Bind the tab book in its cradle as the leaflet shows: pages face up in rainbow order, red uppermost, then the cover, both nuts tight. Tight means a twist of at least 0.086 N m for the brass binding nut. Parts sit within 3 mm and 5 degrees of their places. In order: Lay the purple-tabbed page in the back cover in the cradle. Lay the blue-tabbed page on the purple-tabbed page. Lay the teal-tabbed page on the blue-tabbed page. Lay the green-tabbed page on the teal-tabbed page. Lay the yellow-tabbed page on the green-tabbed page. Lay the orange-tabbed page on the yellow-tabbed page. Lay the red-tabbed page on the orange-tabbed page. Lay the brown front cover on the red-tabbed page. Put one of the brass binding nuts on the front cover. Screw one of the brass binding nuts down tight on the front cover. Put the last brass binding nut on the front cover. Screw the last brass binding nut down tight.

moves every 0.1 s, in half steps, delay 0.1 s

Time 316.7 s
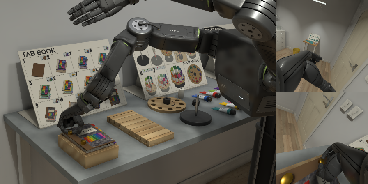C520 R451644537500600500404500528003t513527590i515550592m506536555r492534551l483533546e505569594 L466536498422553533538500592080t513510603i518411604m503410605r489410602l476412586e568527460

hold
hold
Rr499501499l500501499
hold
hold
hold
Rr500501499l500501500
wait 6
R504500501500504500500t503515492i503486491r500501500
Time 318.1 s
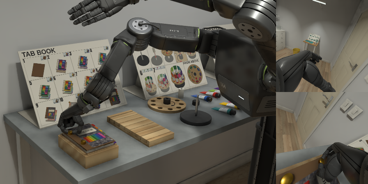C520 R451644537500600500404500529004t513527590i515550592m506537553r491535547l482535543e505569593 L466536498422553533538500592080t513510603i518411604m503410605r489410602l476412586e568527460

R504500501500500500500t501504498i501495498r500501500
R504500501500466500500t500499500i500501500r500499500
R502498501500424500500t500498500r500499500
R500498500500396500500t500497500i500502500
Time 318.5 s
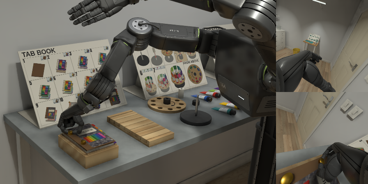C520 R451644537500600500403500524005t513527590i515551592m506537553r492536547l482535543e505569595 L466536498422553533538500592080t513510603i518411604m503410605r489410602l476412586e568527460

R499496502499386502500t500497500i500502500
R499496502498386501500t500496500i499505500m500500502r500500501l500500501
R498496501498392501500t501501501i499500500m500499509r500499507l501498507
R498496501498424501500t501504501i500499500r500499508
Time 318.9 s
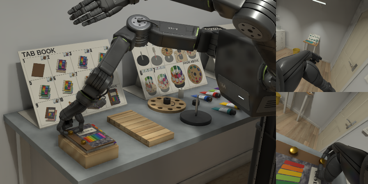C520 R451644537501600501408501460010t513523590i515554592m506537553r492535547l482535543e505569607 L466536498422553533539500592080t513510603i518411604m503410605r489410602l476412586e568527459

R498498499i500499500e500510508
Rt501504500i500501500e499500496
R502498501498502501500t500500499i500498499
R502498501500534500500t501506496i502492496m500500499r500500499l500500499
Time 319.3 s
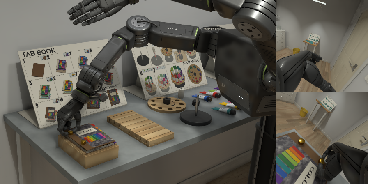C520 R450644537500600501427501432007t514526591i515554592m506536562r492534555l482533550e505570610 L466536498422553533538500592080t513510603i518411604m503410605r489410602l476412586e568527459

R502498501501570498500t502514492i503485492m500500497r500500497l500500498
R502496499500596500500t503519488i504482488
R502496501499608502500t503519489i504483489m500500497l500500498
R504496499501612502500i504482489m500500497r500500498l501500498
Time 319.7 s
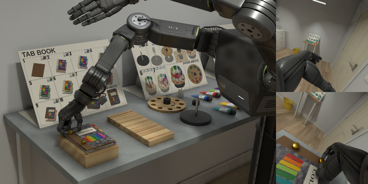C520 R450644537502600500408502460004t514527590i515551590m506536560r492534553l482533548e505567606 L466536498422553533538500592080t513510603i518411604m503410605r489410602l476412586e568527460

R504496499501610502500t502517491i503484491
R504498499501584502500t501507496i502493496m500500501r500500499l501500500
R504500499502546501500t500499499i500500499r500500501l500500501
R504500499502488501500t500498500i499501499
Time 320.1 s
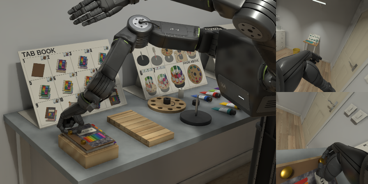C520 R451644537500600499403500523003t514528591i516551591m506536557r492534551l483533547e505568595 L466536498422553533538500592080t513510603i518411604m503410605r489410602l476412586e568527460

R502498501500436500500t500498500i499502500
R501496502500402500500t500497501i499503500
R499496502500388500500t500498500
R499496502498388501500
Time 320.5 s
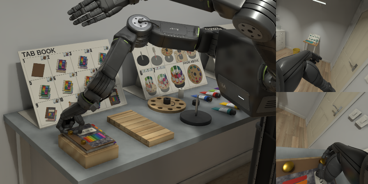C520 R451644537501600500400501497007t514525590i515553591m506536559r492534552l482533548e505567600 L466536498422553533538500592080t513510603i518411604m503410605r489410602l476412586e568527459

R498496501498392501500i500501500m500500502r500500501l500500501
R498498499498416501500t501505500i501496501m499500504r500500503l500500503
R500498500498452501500i500496501
hold
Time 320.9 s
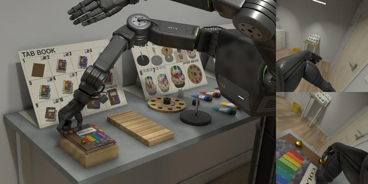C520 R451644537501600501422501438008t514525590i515554591m506536561r492534554l482533549e505569609 L466536498422553533538500592080t513510603i518411604m503410605r489410602l476412586e568527459

R502498501498498501500t500498500i500495500
R502500501500524500500t500502498i501495498l500500499
R502500501501560498500t501511494i502488493m500500498r500500498l500500498e497498479
R502496501500590500500t502519489i504483488m500500497
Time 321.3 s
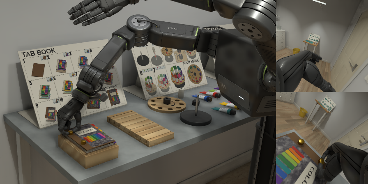C520 R450644537500600500424500435005t515525591i515551592m505536562r492534555l482533550e505569610 L466536498422553533538500592080t513510603i518411604m503410605r489410602l476412586e568527460

R502496501499606502500t503520488i504482487r500500497l501500498
R504496499499612502500t503521488i504481487m500500497l501500498
R504498499501612502500r500500498
R504498499502592501500m500500497r500500498l500500498
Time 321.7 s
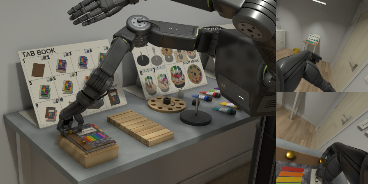C520 R450644537501600499401501488004t514527590i515550592m505536559r492534553l483533548e505569603 L466536498422553533538500592080t513510603i518411604m503410605r489410602l476412586e568527460

R504498499502556501500r500500498l500500498
R504498501
Rt507521487m501500497r500500498l500500498
hold
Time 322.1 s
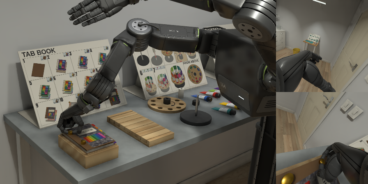C520 R451644537500600500404500529003t511527590i516550592m505536556r492533550l482533546e505570594 L466536498422553533538500592080t513510603i518411604m503410605r489410602l476412586e568527459

hold
Ri504480486m500501498r500501499l500501499
hold
R501498502
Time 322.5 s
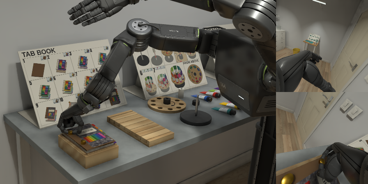C520 R451644537500600500404500529003t512527590i516550592m506537554r492534549l482533544e505570594 L466536498422553533538500592080t513510603i518411604m503410605r489410602l476412586e568527459

hold
Rr499501499l500501499
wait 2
R503500503500504500500t504511495i502489494
R503500503500498500500t500501500i500499500r501499501l500499501
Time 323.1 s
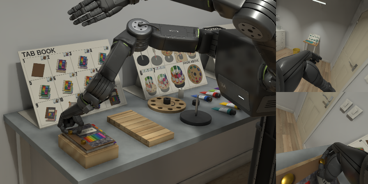C520 R451644537500600500404500529004t512527590i515550592m506537553r491535547l482535543e505570594 L466536498422553533538500592080t513510603i518411604m503410605r489410602l476412586e568527459

R503500503500464500500t500499500i500501500
R501498502500424500500t499498500i500502500
R501498502500398500500t500498500i500502500
R499498502498388499500t500497500i500503500
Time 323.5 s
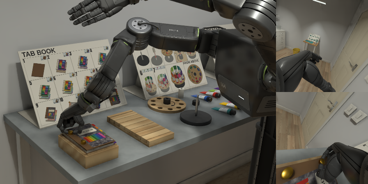C520 R451644537500600500401500511006t512526591i515552592m506537553r492534548l482534544e505569598 L466536498422553533539500592080t513510603i518411604m503410605r489410602l476412586e568527459

R499498502498386499500t500496500i499506500m500499504r500500502l500500501
R498496499498392501500t502502500i500499500m500499510r499500507l501499506
R498496499497422503500t502505500i500495500e502512525
R501498498t502505500i501494500
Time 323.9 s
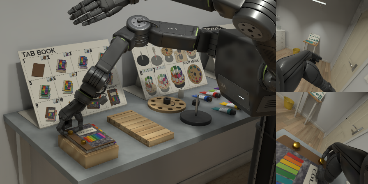C520 R451644537501600501416502445011t512522591i514556592m506536557r492534551l482534545e505570610 L466536498422553533539500592080t513510603i518411604m503410605r489410602l476412586e568527459

R502500501498488501500t501504500i500500499
R502498501498504499500t501505497i501495497m500500499
R502498501501534498500t502513493i503487492m500500498r500500498l500500498
R502496499501570498500t503519488i505480487m500500497
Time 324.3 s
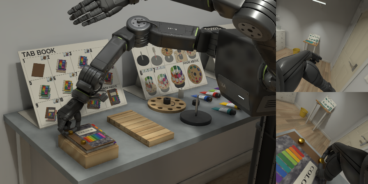C520 R450644537500600500426500432004t514527591i515552591m506536562r491534555l482533550e505570611 L466536498422553533538500592080t513510603i518411604m503410605r489410602l476412586e568527459

R502496499500596500500m500500497r500500497
R505496497499608502500t503519488i500480487m500500497l501500498
R504496499501612502500m500500497r500500498
R504498499501610502500t507520487r500500498l501500498
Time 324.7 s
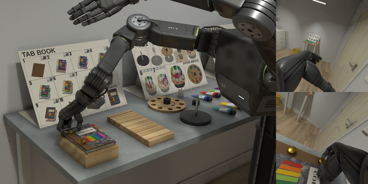C520 R450644537501600500403501476003t511527590i515550591m506536559r491534553l482533547e505568605 L466536498422553533538500592080t513510603i518411604m503410605r489410602l476412586e568527459

R504500499501582502500i504483488m500500497r500500498l500500498
R505500497
R505500497502516501500t509521486m500500497r500500498l500500498
hold
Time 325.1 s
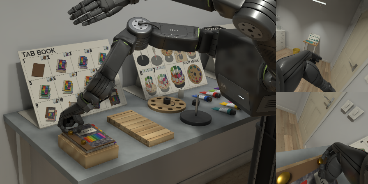C520 R450644538500600499404500527002t509528590i515548591m506536555r492534550l482533545e505569595 L466536498422553533538500592080t513510603i518411604m503410605r489410602l476412586e568527460

hold
R503500495500504500500t508518489i503485490m500501499r500501499l500501499
Rt504508496i501493496
R503500495500488500500t500499500i499500500m500500501r500500501l500500501
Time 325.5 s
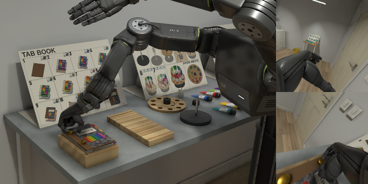C520 R451644538500600500404500529002t509528590i515548591m506537553r492534549l482533544e505569594 L466536498422553533538500592080t513510603i518411604m503410605r489410602l476412586e568527459

R503500495500470500500i500501500l500499501
R503500495500458500500t501497500i500502500
R503500497500454500500t501497500i500502500
R502498499500452500500t501495500i500504499
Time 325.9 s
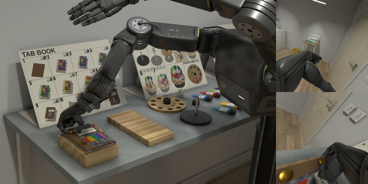C520 R451644537500600500401500516004t509526590i515550592m506537554r492534550l482533544e505569596 L466536498422553533538500592080t513510603i518411604m503410605r489410602l476412586e568527459

R502498501500452500500t503494500i499506500m500500504r500500502l500500502e501496529
R501498502498452499500t503497500i499506500m500500505r500500503l500500503
R501498502498456501500t505503500i500498500m499500507r500500505l501500505
R501498502498470501500r500500504
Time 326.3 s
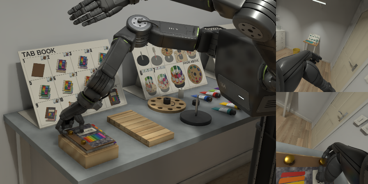C520 R451644537500600500401500486013t511521590i514556591m506536557r492534551l482533546e505568602 L466536498422553533538500592080t513510603i518411604m503410605r489410602l476412586e568527459

R502498501500486500500t502505500m500500503
R502498499500498500500t500504500i500496500l500500501
Ri500496500
Rt500497500i501496501
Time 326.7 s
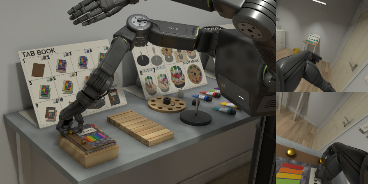C520 R450644537500600500403500474006t514525591i515552591m505536562r492534555l482533550e505568605 L466536498422553533538500592080t513510603i518411604m503410605r489410602l476412586e568527459

R504498501500506500500t501502498i501497498
R504498501500518500500t502511494i502490493m500500498r500500498l500500498
R504498501500530500500t502515493i503487491m500500497
R504498501500540500500t501508496i502491495r500500497l501500498
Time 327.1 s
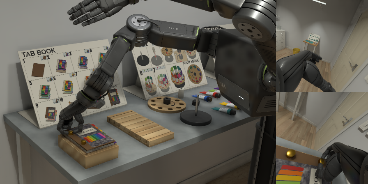C520 R450644537500600500402500478004t514526590i515550591m506536562r492534555l482533550e505568604 L466536498422553533538500592080t513510603i518411604m503410605r489410602l476412586e568527459

R504498501500544500500m500500497l501501498
R502498501500544500500t502509496i502490495m500500497r500500498
R502498501502544501500t503512494i502488493r500500498l500500498
R502498501502544501500t503514493i502487492m500500497r500500498l500500498
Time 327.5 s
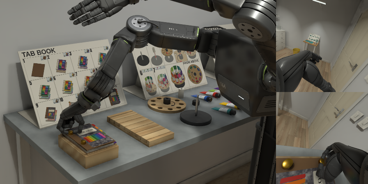C520 R451644537500600499400500503004t513526590i516550591m506536558r492534552l483534547e505568600 L466536498422553533538500592080t513510603i518411604m503410605r489410602l476412586e568527459

R504498501502540501500t504516491i503485490r500500498
R504498501500528500500t505518490i504483489m500500498r500500498l500500498
Ri504483488m500501498r500500498
Rt505521488i504480487r500501498l500501498
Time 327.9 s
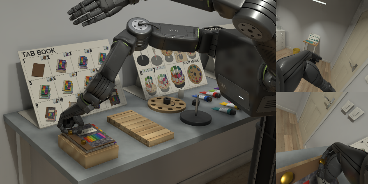C520 R451644537500600500404500527004t512526590i515550591m506536555r492534550l482533545e505569594 L466536498422553533538500592080t513510603i518411604m503410605r489410602l476412586e568527459

Rt506521488
hold
Rt504516491i502484490
R502500501500504500500t501506497i500494497
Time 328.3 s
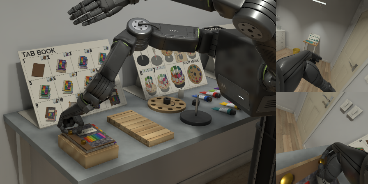C520 R451644537500600500404500529004t513527590i516550592m506537553r492535548l482534543e505569594 L466536498422553533538500592080t513510603i518411604m503410605r489410602l476412586e568527459

Rt500499500i499500500
R502500499500490500500i499502500
R502500501500470500500t500498500i500502500
R501498502500458500500t500497500i500503500
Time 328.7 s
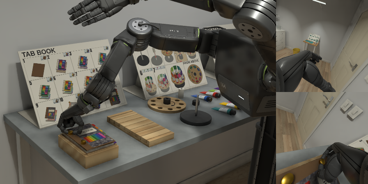C520 R451644537500600500403500526006t512525590i515551592m506537553r492535548l482534543e505570594 L466536498422553533538500592080t513510603i518411604m503410605r489410602l476412586e568527459

R501498502500454500500t500495501i500505500m500500501r500500501l500500501
R502498501500452500500t501496500i499505500m500499505l500499503e501492529
R502498501500452500500t501499500i499503500m500499506r500499505
R501498502498452499500t501501500m500499506r500499504l500499504
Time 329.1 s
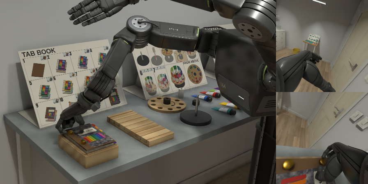C520 R451644537500600501400500498013t513521591i515556592m506537556r492534549l482534545e505568599 L466536498422553533539500592080t513510603i518411604m503410605r489410602l476412586e568527459

R502498501498456499500t502503500i500497500m500500505r500500506l500499505
R502498501498470499500t502505500i501495500
R502498501t501505500i501495500
R502498501500498500500i500495500
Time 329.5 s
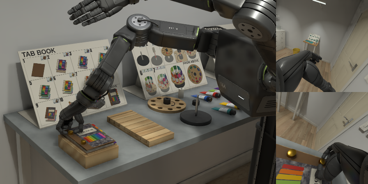C520 R451644537500600500403500474008t515524591i515553592m506536562r492534555l482533550e505568604 L466536498422553533539500592080t513510603i518411604m503410605r489410602l476412586e568527459

Rt499498500i500495500
R502498501499504502500i500499500
R502500501499506502500t501506496i502493495m500500499r500500499l501500499
R504500501500518500500t502515492i503486490m500500497r499500497l501500498
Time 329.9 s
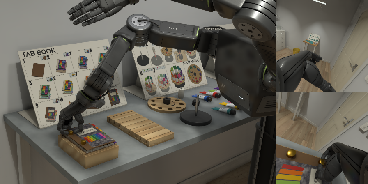C520 R450644537500600500403500475007t514524591i515550592m506536562r492534555l482533550e505568605 L466536498422553533538500592080t513510603i518411604m503410605r489410602l476412586e568527460

R504498501500530500500t503521489i504482487
R504496501500540500500t502519490m500500497l501500498
R504498501500542500500t503520489i503481487m500500497r500500498l501500498
R504498501500544500500r500500498
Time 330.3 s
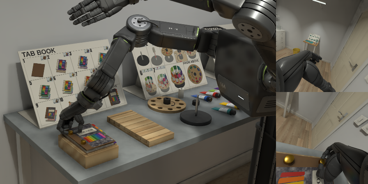C520 R450644537500600500400500493004t512526590i516550591m506536559r491534553l483533548e505568602 L466536498422553533538500592080t513510603i518411604m503410605r489410602l476412586e568527460

R504498501500544500500i504480486m500500497r500500498l500500498
R504500501500544500500t506520488r500500498l500500498
R503500503500542500500
R503500503500528500500t508520488m500500498r500501498l500500498
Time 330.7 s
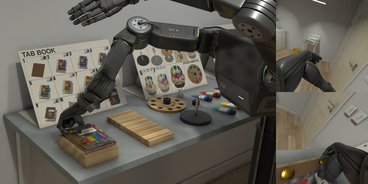C520 R450644537500600500401500516004t510527590i516550592m506537556r492534551l482533546e505569596 L466536498422553533538500592080t513510603i518411604m503410605r489410602l476412586e568527460

R504500501502514501500
hold
Rm500501499r500501498l500501499
hold
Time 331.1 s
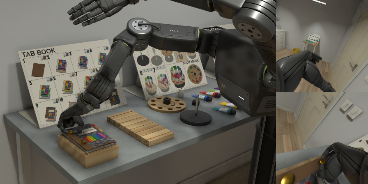C520 R451644537500600500404500529004t511527590i516550592m506537554r492535548l482533543e505569593 L466536498422553533538500592080t513510603i518411604m503410605r489410602l476412586e568527460

Rt506516492i502484490
R504500501500504500500t502506497i500494497r500500501
Rt500499500i499500500m500499501l500499501
R502500501500490500500t500498500i500501500r500499501
R502498501500470500500t500498500i500502500
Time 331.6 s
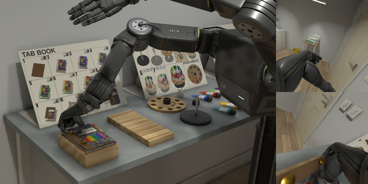C520 R451644537500600500405500530005t510526590i515550592m506537554r492535548l482533544e505570593 L466536498422553533538500592080t513510603i518411604m503410605r489410602l476412586e568527460

R502498501500458500500t500497500i500503500
R501498502498454499500t500495501i499506500m500500501r500500501l501500501
R502498501498452499500t502497500i499506500m500500504r500500503l501500503
R502498501500452500500t503499500i499504500m500500505r500499503
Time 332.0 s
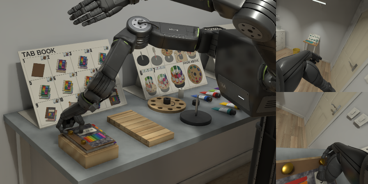C520 R451644537500600500400500509009t510523590i515554592m506536554r492534549l482533544e505569598 L466536498422553533539500592080t513510603i518411604m503410605r489410602l476412586e568527460

R502498501500452500500t503501500m500500505r500498503l500501503
R502498501500456500500t503503500i500497500m499500505r500500504l500500504
R501498502498470499500t502505500i501495500r500500504
R501498502
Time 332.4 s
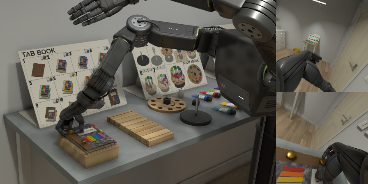C520 R451644537500600501403500477011t514523591i514556592m505536561r492533554l482533549e505569604 L466536498422553533539500592080t513510603i518411604m503410605r489410602l476412586e568527459

R502498501498498499500i500495500
R502498499500502500500t500499500i500495500
Rt499497500i500495500
R502500501500506500500t500502498i501496498
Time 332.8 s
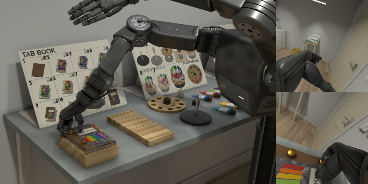C520 R451644537500600500403500474006t514525591i515551592m505536562r492533556l482533550e505569605 L466536498422553533538500592080t513510603i518411604m503410605r489410602l476412586e568527460

R502500501500518500500t501511494i502489493m500500498r500500498l500500498e500496484
R504498501499530502500t503519490i504483488m501500497l501500498
R504496501499540502500t502519490i504482487r500500497
R504496501500544500500t503520489i504481487m500500497l501500498
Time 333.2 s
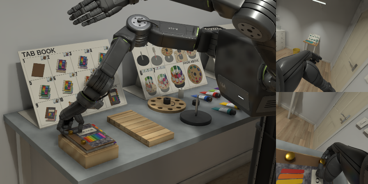C520 R450644537500600500401500486004t514526590i515550591m505536560r492533554l482533549e505568603 L466536498422553533538500592080t513510603i518411604m503410605r489410602l476412586e568527460

R504498501500544500500t504520489m500500497r500500498
R504498501502544501500i504480486r500500498l500500498
R504498501502544501500t505520488m500500497r500500498l500500498
R504498501500540500500
